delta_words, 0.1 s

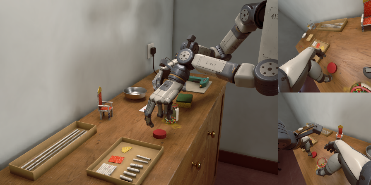R 118 340 982, 7 68 -73, -100 0 -9, 79, tips 15 0 124, 21 94 126, 4 94 125, -12 94 122, -27 92 108. L 67 404 849, 0 100 -1, 80 1 60, 68, tips 15 -5 124, 24 -89 125, 6 -89 125, -10 -40 66, -22 -39 60. Camera 468, 0 34 94, 100 1 0

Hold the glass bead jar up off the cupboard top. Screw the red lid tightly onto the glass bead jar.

R down 18 near 4 tipnear 5 tipright 1 close 1t500501500i500499500m500498500r500498500l499502499 L left 1 down 13 away 2 close 1t500500500i500500500m500500500r500500500l500500500
